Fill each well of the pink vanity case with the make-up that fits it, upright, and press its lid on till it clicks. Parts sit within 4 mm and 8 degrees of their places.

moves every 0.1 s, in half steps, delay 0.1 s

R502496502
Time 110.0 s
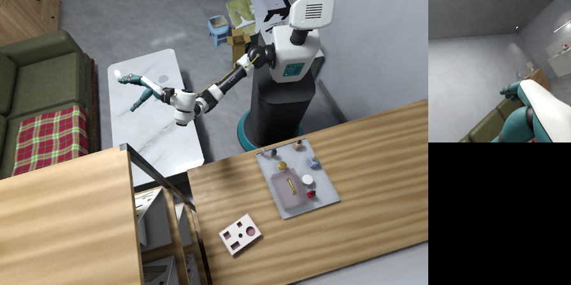C564 R399657383406514469467461586096t515488623i521606624m504606625r487607622l472604602e466726420

Rm500498500
Ri498500500m500481499r500489501l500498501
Ri496500500m500456485r500458494l502476507
Ri495500500m502444462r502436467l506446496
Rm502457456r503448447l507438468
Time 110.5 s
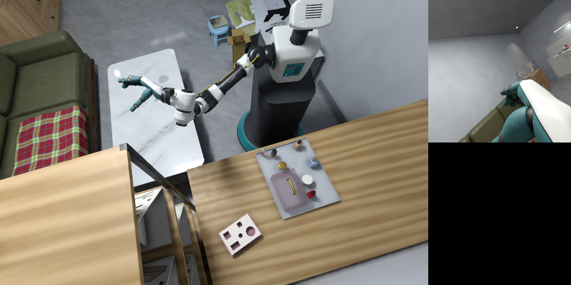C564 R399657383406514469466460586081t515488623i518606624m504563611r488565615l474579609e466726420

Ri498500500m502481468r502476454l504461454
Rm501495486r501496475l502487462
Rm500499493r500500493l500501483
Rm500500495
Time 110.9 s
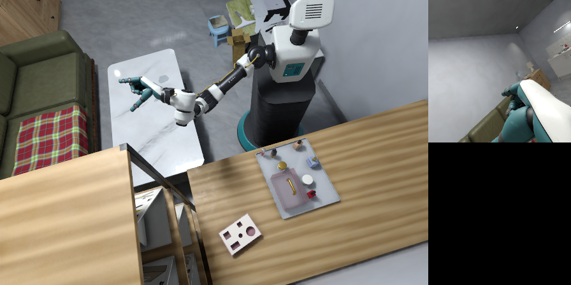C564 R399657383406514469466461586071t515488623i516605624m506543578r490540568l478539562e466726420

Rr500500498 E490501
Rl501500499 E466502
E432504
E399506
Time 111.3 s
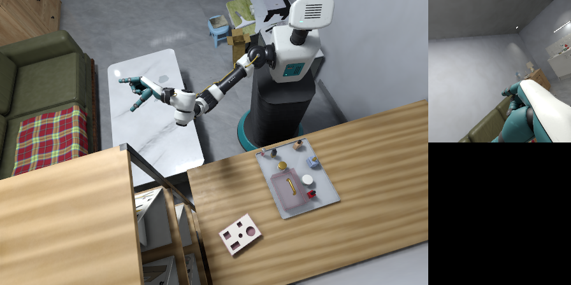C564 R399657383406514469466460586072t515488623i516605624m506544574r490540566l479539560e466726420

E376508
R503496503 E371508
E384508
E413506
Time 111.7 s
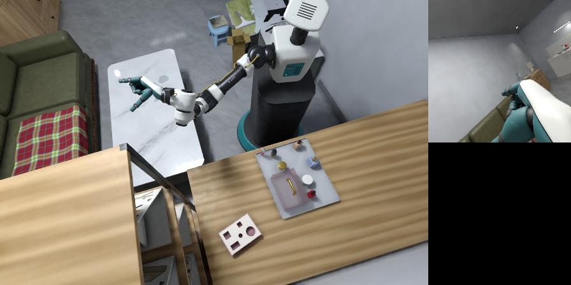C564 R399657383406514469466460586072t515488623i516605624m506544574r490540566l479539560e466726420

hold
hold
hold
hold
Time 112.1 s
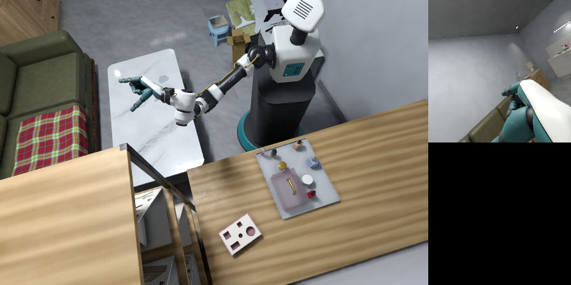C564 R399657383406514469466460586072t515488623i516605624m506544574r490540566l479539560e466726420

hold
hold
hold
R503492503
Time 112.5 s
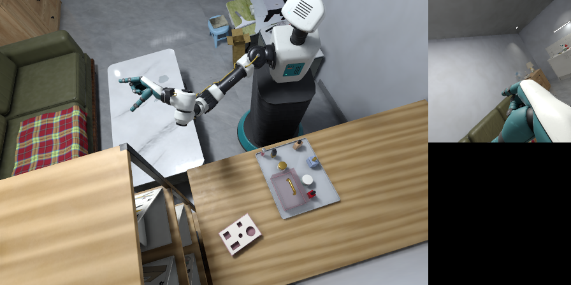C564 R399657383406514469466460586072t515488623i516605624m506544574r490540566l479539560e466726420

R503480506e500484503
R503462508497500500500e503466506
R503444511e506448505
R505436507e510444498
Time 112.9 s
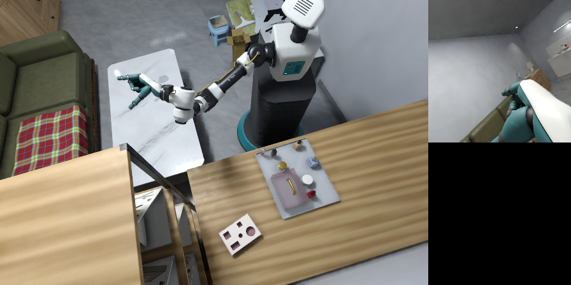C564 R399651384406513469466462586072t515488623i516605624m506544574r490540566l479539560e467720420

R503438503e512444495
R501448499e510450498
R503458497e506456505
R503456500e505454507
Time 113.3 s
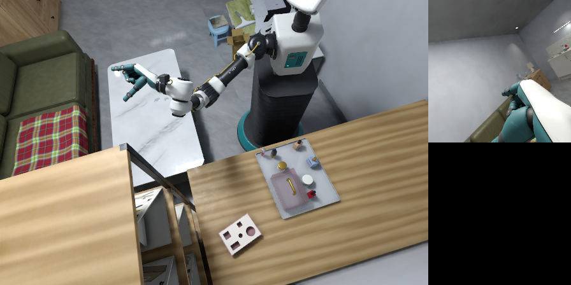C564 R399641384406513469467462586072t515488623i516605624m506544574r490540566l479539560e469710419

R503454500501500501500e506452505
R504462498e505458510
R504480496e502474510
hold
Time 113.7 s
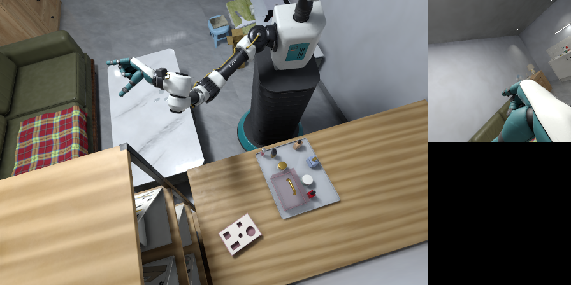C564 R400634383406513470467461586072t515488623i516605624m506544574r490540566l479539560e470702420

hold
hold
hold
R503492506500500500500
